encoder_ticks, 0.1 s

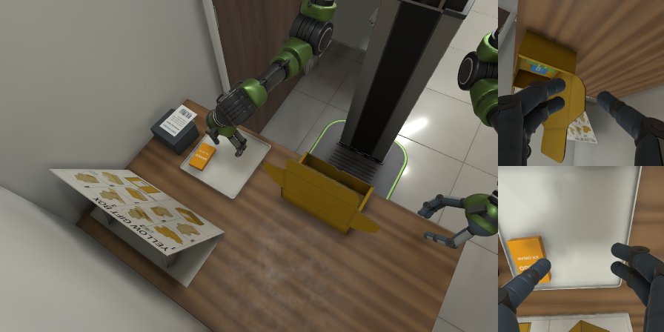R joints 4 14 86 -37 -92 -102, 564 -317 100, 3 3 -100, -8 100 3, 67, tips 0 -43 145, 12 41 146, -12 41 147. L joints 25 -2 113 31 -66 -163, 536 272 199, 30 -58 -75, 89 46 0, 35, tips 0 27 145, 12 -25 146, -12 -26 147. Torso joints 775. Base. Camera 930 103 979, -34 -32 -88, -55 83 -9
2094,2208,3030,1622,1006,889,67,0,-43,145,12,41,146,-12,41,147,2329,2023,3337,2405,1302,194,35,0,27,145,12,-25,146,-12,-26,147,775,0,0,2048

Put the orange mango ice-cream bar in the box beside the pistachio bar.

2164,2283,2897,1614,1088,862,68,0,-43,145,12,41,146,-12,42,147,2329,2023,3337,2405,1302,194,35,0,27,145,12,-25,146,-12,-26,147,775,0,0,2048
